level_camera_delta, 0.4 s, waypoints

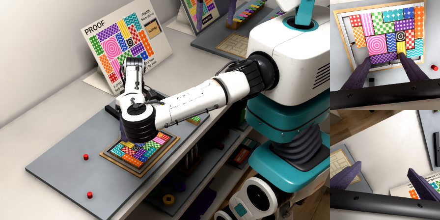R 196 729 1432, -1 100 1, -92 -1 -38, 128. L -117 936 1020, -7 99 -8, -58 -11 -81, 79. Base. Camera 992, 0 63 77, 100 0 0

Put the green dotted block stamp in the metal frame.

R500500500 L522469510500500499460 B500500500
